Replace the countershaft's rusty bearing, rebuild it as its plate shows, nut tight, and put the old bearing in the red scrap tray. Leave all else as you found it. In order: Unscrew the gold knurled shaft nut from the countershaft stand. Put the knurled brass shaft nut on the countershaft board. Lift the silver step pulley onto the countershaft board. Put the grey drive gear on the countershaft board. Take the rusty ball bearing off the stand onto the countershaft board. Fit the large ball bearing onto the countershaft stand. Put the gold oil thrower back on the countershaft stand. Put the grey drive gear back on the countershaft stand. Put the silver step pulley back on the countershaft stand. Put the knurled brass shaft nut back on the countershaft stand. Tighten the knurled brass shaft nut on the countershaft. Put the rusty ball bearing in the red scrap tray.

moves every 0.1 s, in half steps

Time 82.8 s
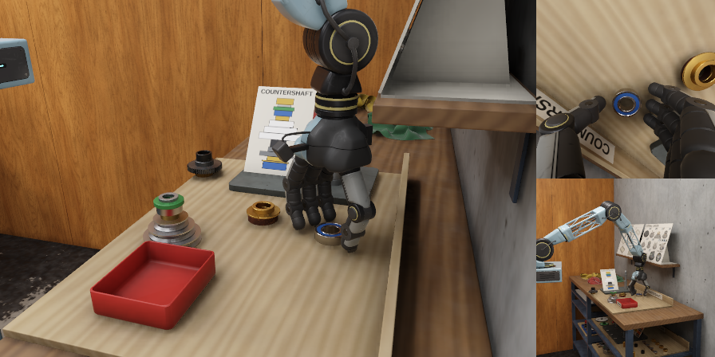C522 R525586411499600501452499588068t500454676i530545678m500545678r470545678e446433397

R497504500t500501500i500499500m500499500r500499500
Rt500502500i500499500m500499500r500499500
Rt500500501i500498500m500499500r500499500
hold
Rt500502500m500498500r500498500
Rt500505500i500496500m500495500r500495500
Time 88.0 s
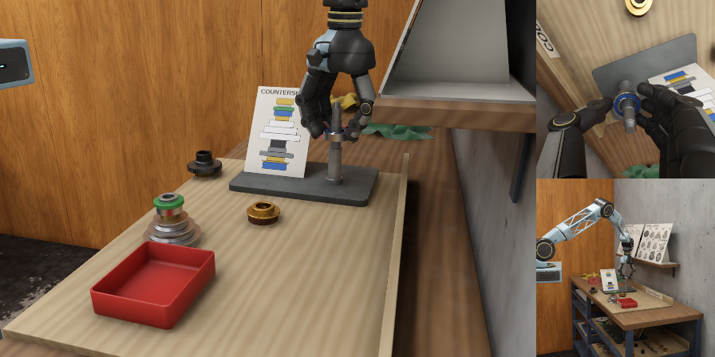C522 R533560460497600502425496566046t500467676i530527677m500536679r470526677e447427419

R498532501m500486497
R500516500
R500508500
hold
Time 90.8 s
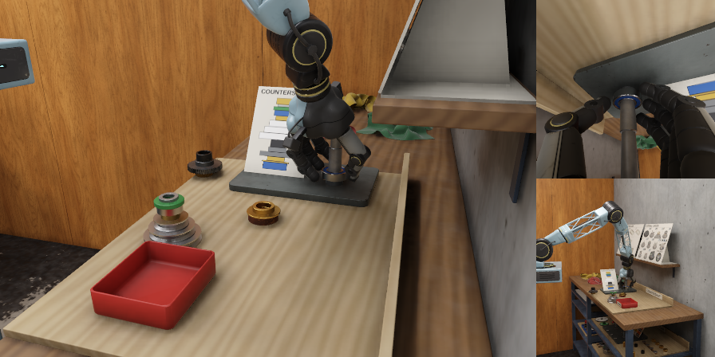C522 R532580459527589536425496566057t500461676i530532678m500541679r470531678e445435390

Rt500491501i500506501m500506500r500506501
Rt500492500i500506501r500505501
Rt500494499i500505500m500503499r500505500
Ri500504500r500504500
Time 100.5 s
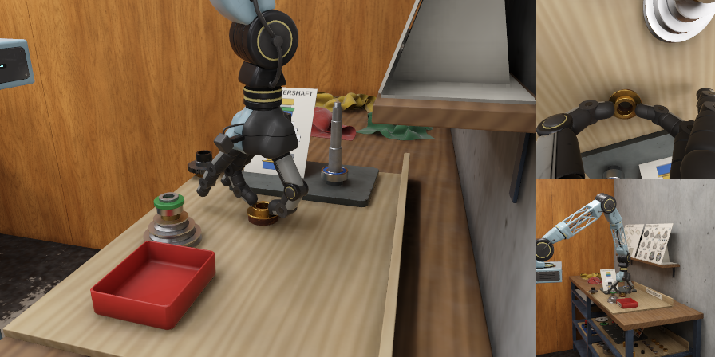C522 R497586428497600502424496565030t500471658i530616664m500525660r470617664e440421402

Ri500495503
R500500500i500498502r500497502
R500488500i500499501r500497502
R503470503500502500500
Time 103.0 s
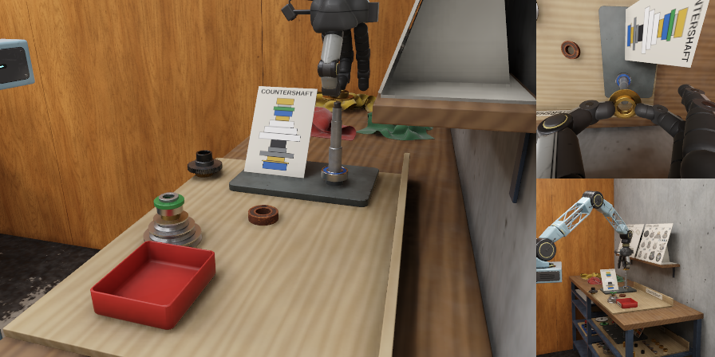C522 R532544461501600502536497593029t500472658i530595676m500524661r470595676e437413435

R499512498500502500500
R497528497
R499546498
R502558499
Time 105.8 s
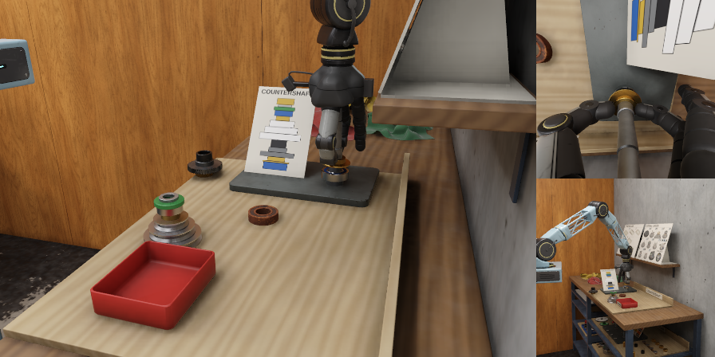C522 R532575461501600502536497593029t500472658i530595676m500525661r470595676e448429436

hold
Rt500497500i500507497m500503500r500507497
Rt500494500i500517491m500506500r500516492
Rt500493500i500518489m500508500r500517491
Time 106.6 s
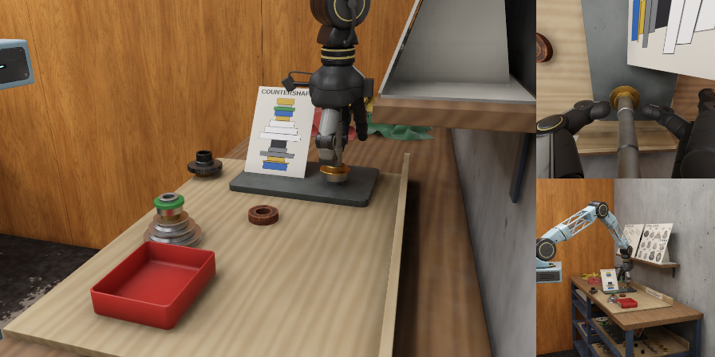C522 R532575460501600502536497593045t500465658i530619662m500533660r470619661e448429436

Rt500493507i500499501m500507507r500499502
Rt500477517i500486510m500525516r500486510
Rt500457519i500475517m500543518r500475517
Rt500458512i500473516m500546510r500473516
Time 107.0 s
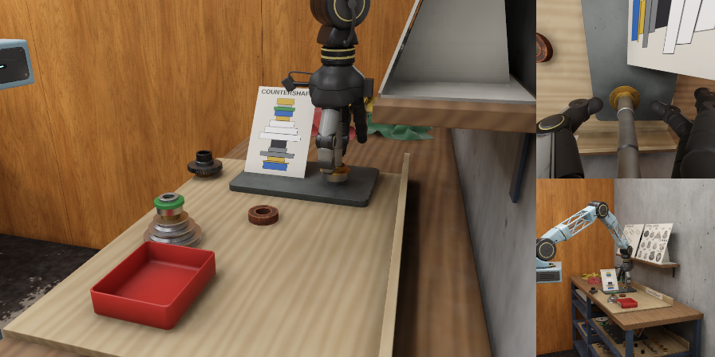C522 R532575460501600502536497593094t500442675i530610668m500560677r470610668e448429436

Rt500465501i500481510r500481510
Rm500514498
Rm500504499
hold
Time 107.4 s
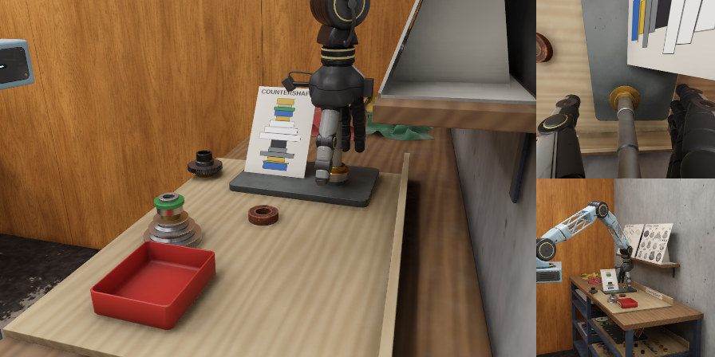C522 R532575460501600502536497593152t500409676i530591678m500590678r470591678e448429436

R498498501t500501500i500497500m500499500r500497500
R498484501t500505500i500494500m500495500r500494500
R500464500t500508500i500492500m500492500r500492500
R497432497500502500500t500510500i500491500m500490500r500491500
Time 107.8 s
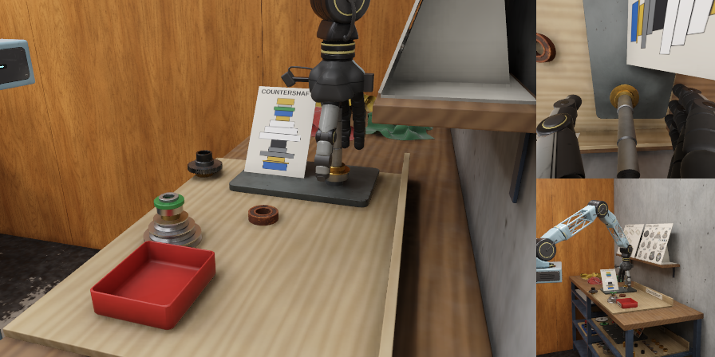C522 R532571461501600502535497593148t500413676i530585678m500585679r470585678e447427436

R489408493500504500500t500510500i500490500m500490500r500490500
R477398488500506500500t500509500i500490500m500490500r500490500
R462402482501506502500t500507500i500490500m500490500r500490500
R443420474501508502500t500506499i500490499m500490499r500490499
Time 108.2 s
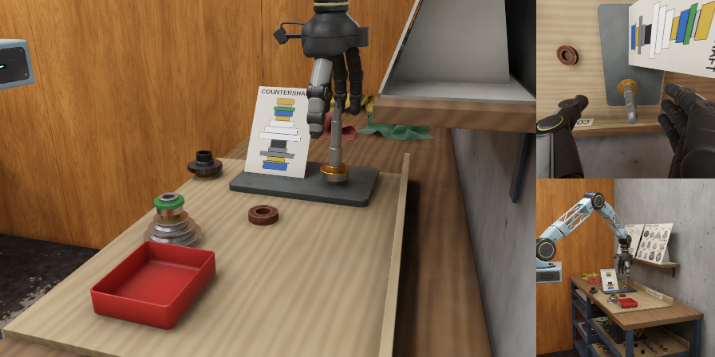C522 R527551458502600503539497592124t500424677i530572678m500572679r470572678e437412433

R422442471500508500500t500506500i500489500m500490500r500489500
R403470476500508500500t500507499i500489500m500490500r500489500e433434498
R395496485500508503500t500508499i500494500m500495500r500495500
R397520497500506503500t500508500i500495500m500496500r500495500
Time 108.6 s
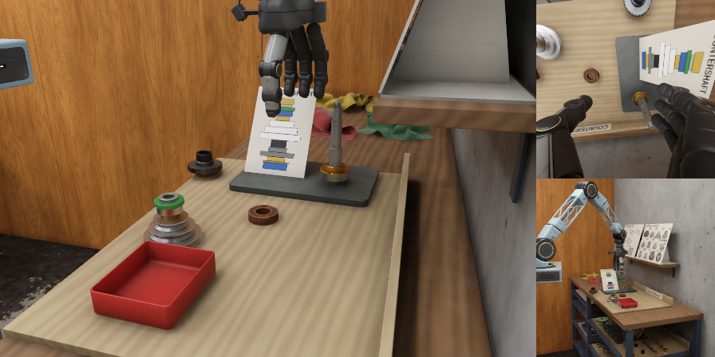C522 R507543453502600503545496589105t500432676i530560678m500560678r470560678e422397432

R400532510500506503500t500509500i500496500m500496500r500496500
R402540526500506503500t500499500i500499500m500499500r500499500
R408546539500504500500t500503500i500496500m500496500r500496500
R415548548500504500500t500500499i500499500m500499500r500499500
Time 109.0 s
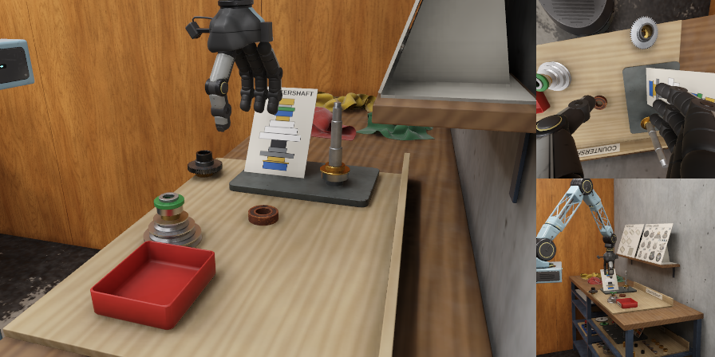C522 R489550457502600503548496588098t500436676i530557678m500558678r470557678e415393435

R422548556501504502500t500504500i500499500m500498500r500499500
R429548565501504502500i500499500r500498500
R437550572500504500500t500510500i500495500m500495500r500495500
R449548570t500503500i500500501m500499500r500501500
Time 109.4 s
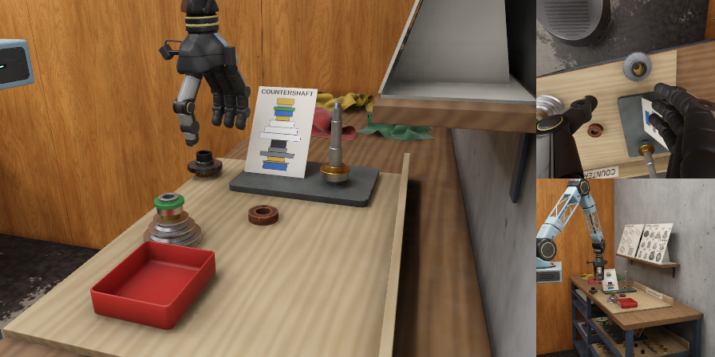C522 R472561470502600503551496586093t500439676i530555678m500556678r470555678e416394446

R461544563t500505500i500498500m500498500r500499500
R476536543t500499500i500502500m500501500r500502500
R488524523501500502500
R496514508i500502500
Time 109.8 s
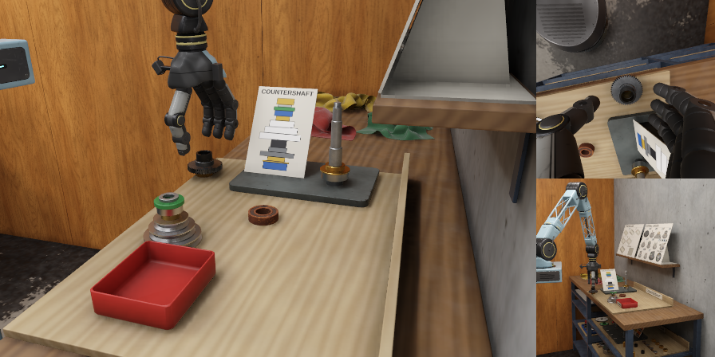C522 R465571482502600503552496586088t500443676i530554678m500554678r470554678e418398455

R500508500m500501500r500501500
R500504500
hold
hold
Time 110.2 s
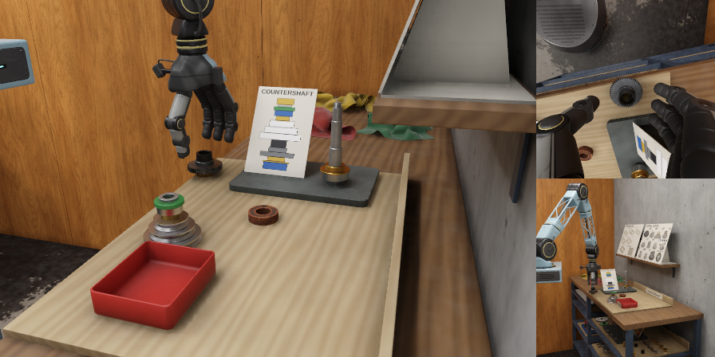C522 R465572483502600503551496586089t500443676i530555678m500555678r470555678e419399455

hold
R498514501t500501500
R500530503t500505500i500498500m500498500r500497500
R500546503t500501500i500499500m500499500r500499500
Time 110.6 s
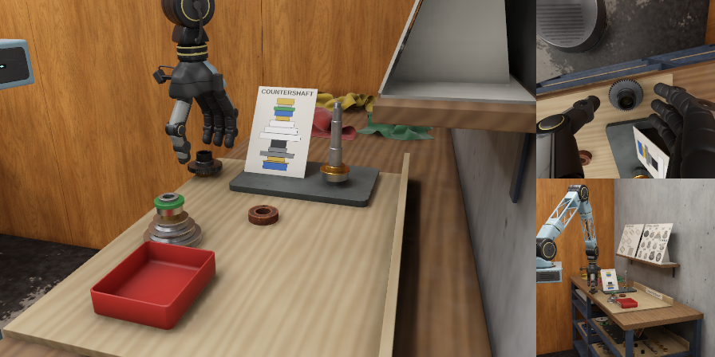C522 R465576483502600503551496586086t500445676i530554678m500554678r470554678e421401456

R500550500t500503500i500498500m500498500r500498500
R500542500t500510500i500494500m500494500r500495500
R500528500t500501500i500498500m500499500r500499500
R500516500t500498500
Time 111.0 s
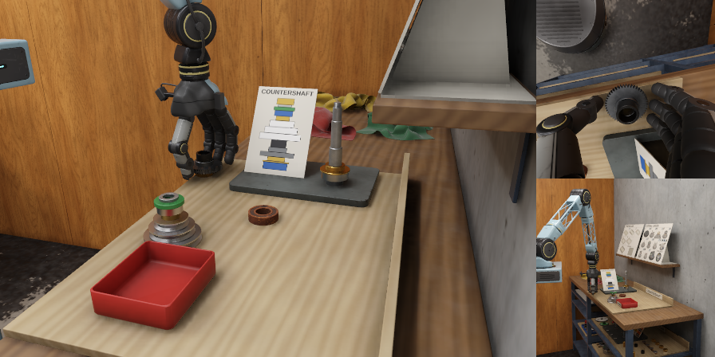C522 R465584483501600503551496586079t500449676i530551678m500551678r470551678e427407459

R500508500
Ri500501500m500501500
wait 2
Rt500504500i500497500m500497500r500496500
Rt500507500i500493500m500493500r500493500
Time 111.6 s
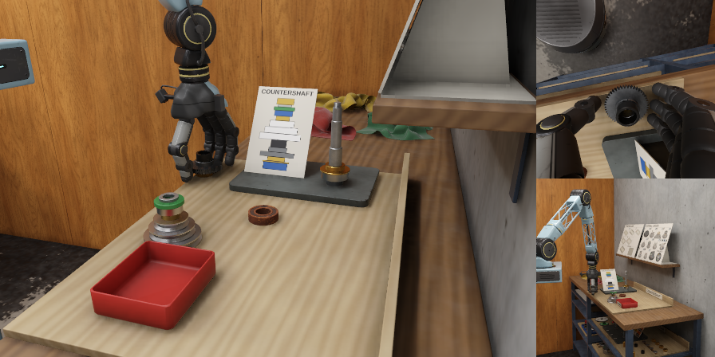C522 R465585483502600503551496586082t500446676i530551678m500552678r470552678e428408459

Rt500510500i500490500m500490500r500490500
Rt500511500i500489500m500489500r500489500
Rt500512500i500488500m500501500r500489500
Rt500501500i500500499m500499500r500501500
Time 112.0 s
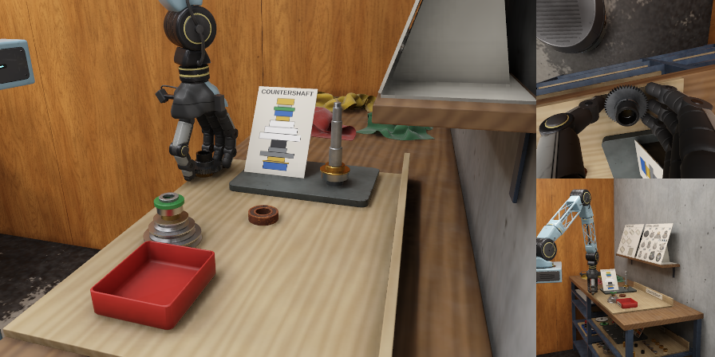C522 R465585483502600503551496586070t500454676i530539678m500548679r470540678e428408459

Rt500506499i500500499m500494499r500500499
Rt500512497i500498499m500488498r500496499
Rt500517496i500494499m500487498r500493499
Rr500493499
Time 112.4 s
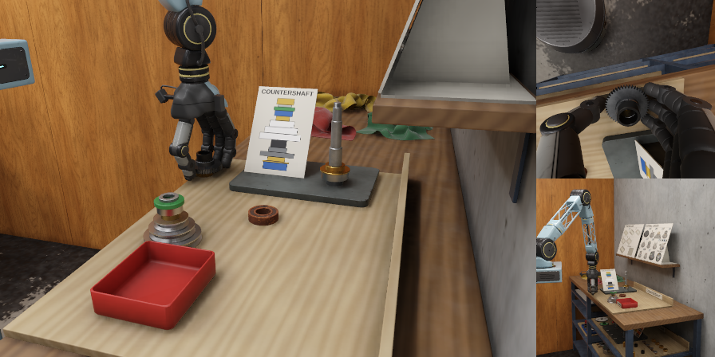C522 R465585483502600503551496586069t500456676i530537677m500548678r470540678e428408459

Rt500518496i500494499m500484498r500491499
Rm500483498
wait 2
R499486498
R502470499
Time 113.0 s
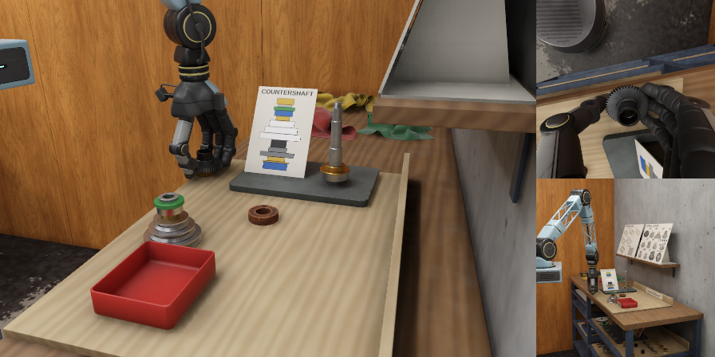C522 R465583483502600503551496586069t500456676i530535677m500548678r470539678e427407459

R511444494
R524422485500502500500
R541416477500506500500e462456466
R555420473500506500500e471466467
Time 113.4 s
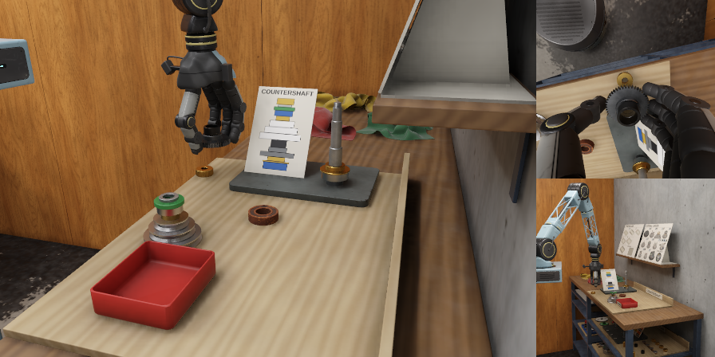C522 R470570480502600503553496585069t500456676i530535677m500548678r470539678e420399453

R565426473500506500500
R573430469500508500500
R577438468500508500500
R581444470500506500500
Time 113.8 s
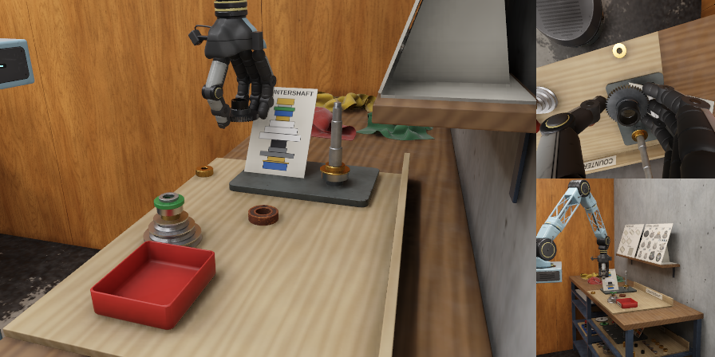C522 R488554473502600503558496581069t500456676i530535677m500548678r470539678e417395446

R584452470500506500500
R587456470500508500500
R591460472500508500500
R594466473499506498500
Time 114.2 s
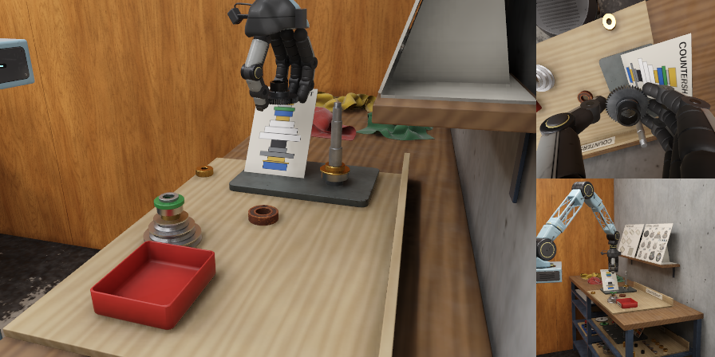C522 R507545467501600503562497578069t500456676i530535677m500548678r470539678e422398441

R594472473499506498500
R592478474500508497500
R585486477
R570494482502502499500
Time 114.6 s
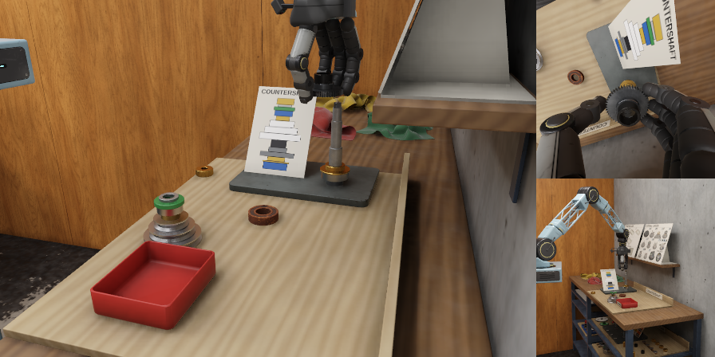C522 R525541462502600503565497576069t500456676i530535677m500548678r470539678e430406439

R545500489500502500500
R525504493
R510504497
R503502497
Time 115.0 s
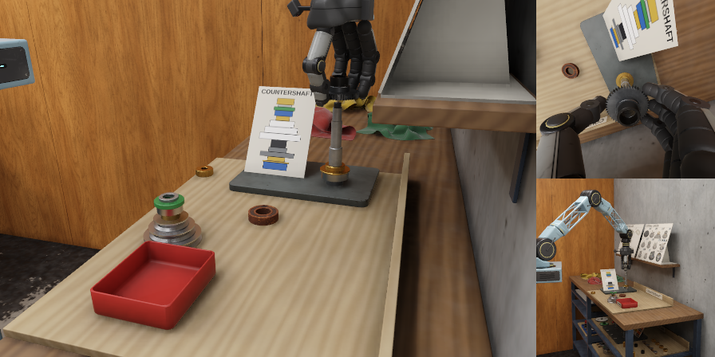C522 R532542460502600503566497575069t500456676i530535677m500548678r470539678e435411438

hold
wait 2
R500498500
hold
hold
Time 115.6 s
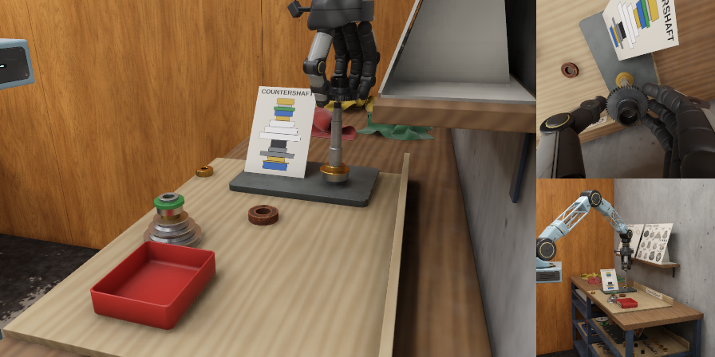C522 R532543460502600503566497575069t500456676i530535677m500548678r470539678e435411438

hold
R497514497
R497532497
R499556498
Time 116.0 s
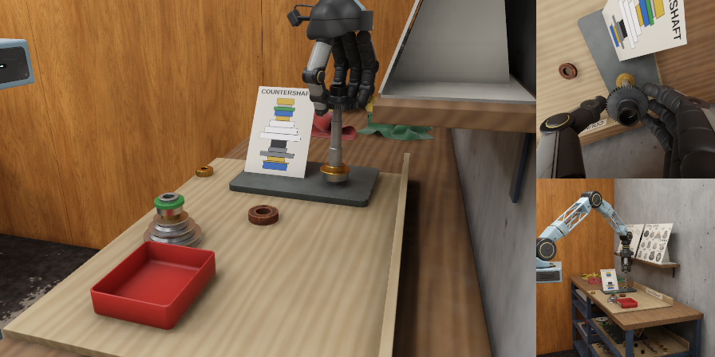C522 R532548459502600503566497575069t500456676i530535677m500548678r470539678e436412438

R500568500
R497576500
R499568498e523534509
R497550500
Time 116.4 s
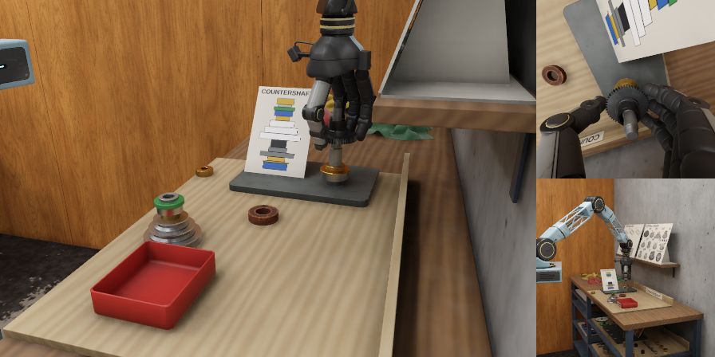C522 R532564459502600503566497575069t500456676i530535677m500548678r470539678e442420439

R498530501
R500514500500500497500
R499506498
hold
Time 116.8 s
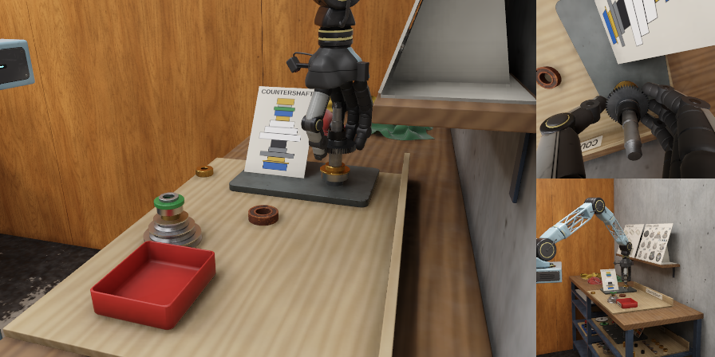C522 R531567460503600503566496575069t500457676i530535677m500548678r470539678e444422440

hold
hold
hold
hold
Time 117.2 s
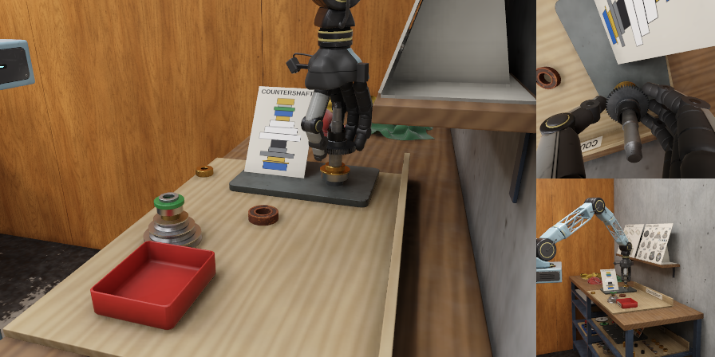C522 R531568460503600503566496575069t500457676i530535677m500548678r470539678e444423440

R500506497
R500516500
R500526500
R500528497
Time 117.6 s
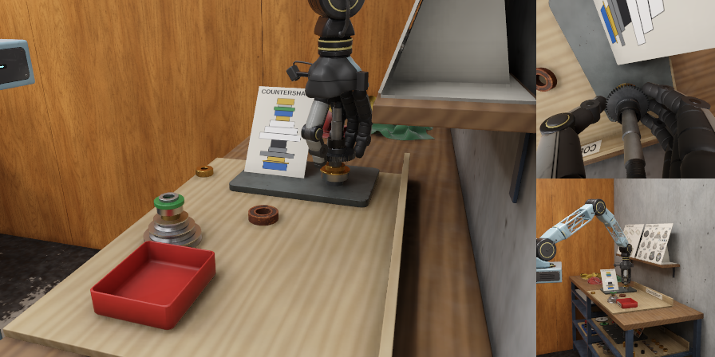C522 R531572460502600503566496575069t500457676i530536677m500548678r470539678e445425440

R500520497
R499512498
R499506498
R502504499
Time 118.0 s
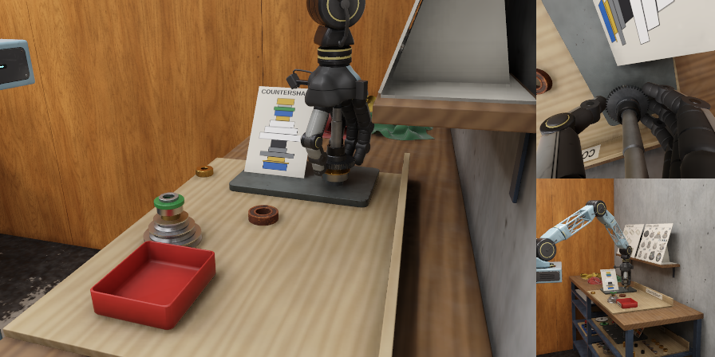C522 R531575460503600503566496575069t500457676i530536677m500548678r470539678e447427441

hold
hold
Rt500490500i500509500m500508500r500510500
Rt500482500i500511501m500511500r500511501
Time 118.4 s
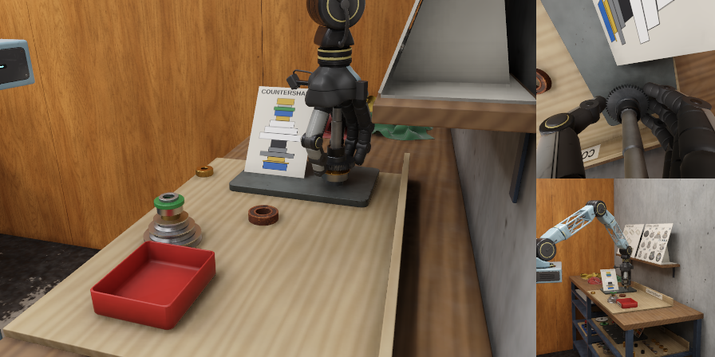C522 R532575460503600503566496575074t500453676i530539677m500551678r470543678e447427441

Rt500481500i500511501m500511500r500511501
R497502500t500486500i500511501m500505500r500510500
Rt500498500i500510500m500499500
Rt500503500m500496500r500504499
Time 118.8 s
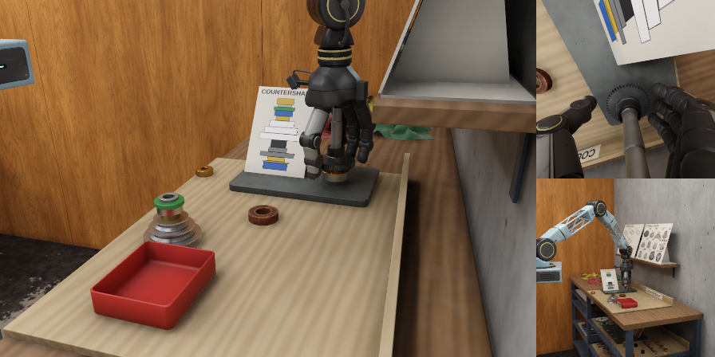C522 R531575459503600503566496575095t500439676i530553678m500558678r470554678e447427440

Rt500505500i500503500
hold
hold
hold
R500486500t500499500i500501500r500501500
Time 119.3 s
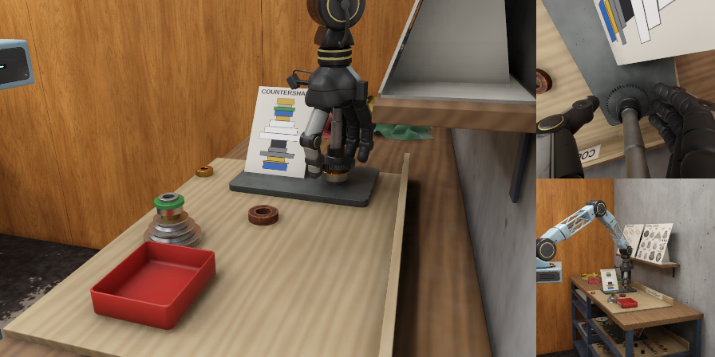C522 R531575460503600503566496575089t500443676i530555678m500555678r470555678e447427440

R498464501
R491434505
R482414510500502500500
R461410516498504501500
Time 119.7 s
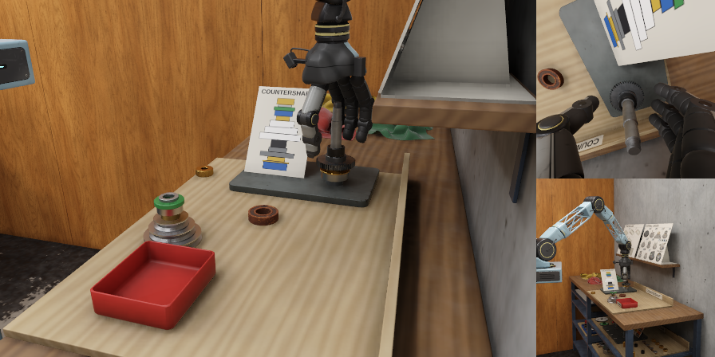C522 R530565460503600503566496575090t500442676i530555678m500555678r470555678e441419440

R441418520498506501500
R423432516501508502500
R409448505501508502500
R402466487500508503500
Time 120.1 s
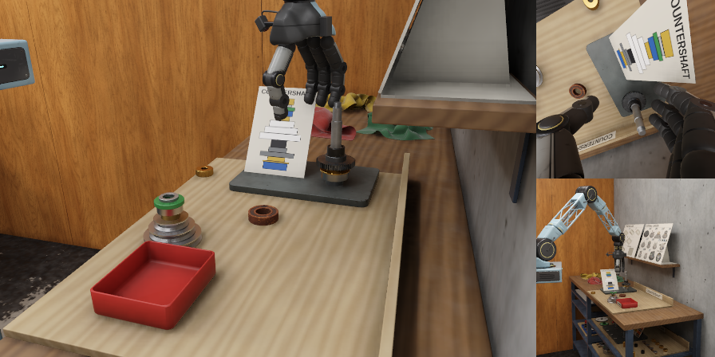C522 R514548464503600503570496571090t500442676i530555678m500555678r470555678e427403441

R402480472500508503500
R408492457498508501500
R412500443498508501500
R419506432500508503500e458466477
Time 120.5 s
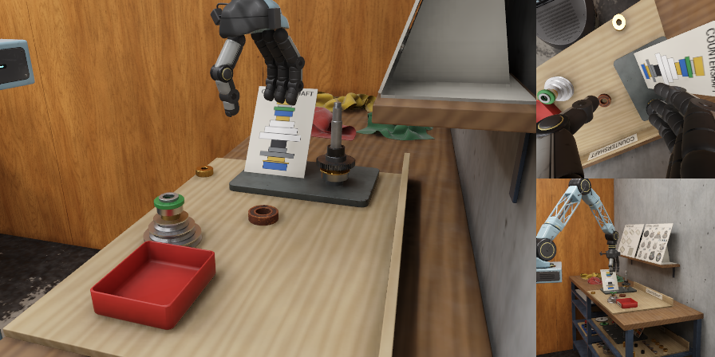C522 R493545455504600502575496567090t500442676i530555678m500555678r470555678e413391438

R425512424500508503500
R431516419500508503500
R436518415500508503500
R442524413498508501500
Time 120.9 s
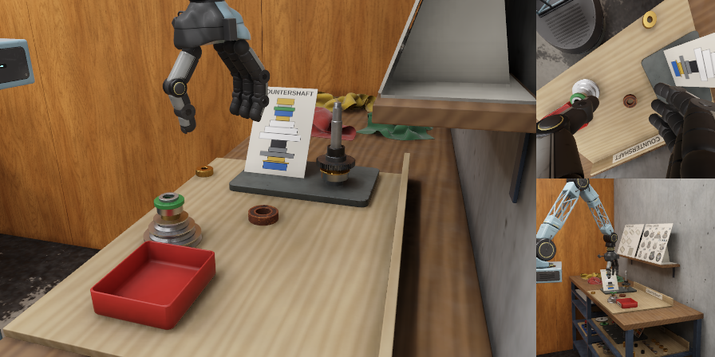C522 R479548441503600502578496562090t500442676i530555678m500555678r470555678e407386430

R445528413498508501500
R448534414498508501500
R453538414498508501500
R461544424500506500500
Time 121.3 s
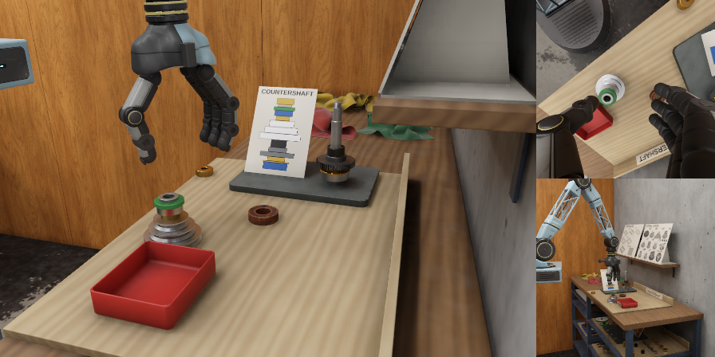C522 R466556419503600502582497557090t500442676i530555678m500555678r470555678e406386421

R469546440500504500500
R481538464
R492526484
R498514494
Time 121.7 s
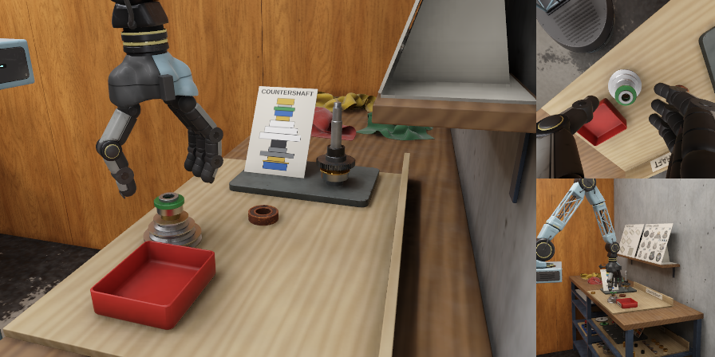C522 R462564411503600502583497556090t500442676i530555678m500555678r470555678e411390415

R499508498
R500504500
hold
hold
